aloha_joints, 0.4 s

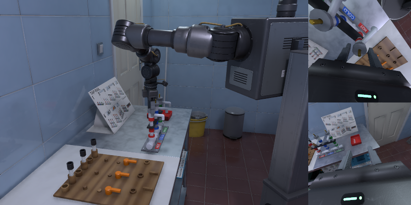R joints 81 54 -123 106 20 -7 -104, 604 -215 294, 66 67 -35, 71 -70 0, 48. L joints 98 47 -123 105 -62 -2 -130, 482 361 221, 0 0 -100, -99 11 0, 52. Torso joints 929. Camera -646 788 682, 88 -35 -33, -37 -93 -1
[1.710, 0.820, -2.151, 1.839, -1.082, -0.027, -2.273, 0.47, 1.410, 0.946, -2.153, 1.842, 0.343, -0.128, -1.814, 0.43, 0.929]

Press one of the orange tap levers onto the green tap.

[1.763, 0.858, -2.129, 1.885, -1.138, -0.001, -2.158, 0.47, 1.411, 0.946, -2.153, 1.844, 0.343, -0.130, -1.815, 0.43, 0.929]
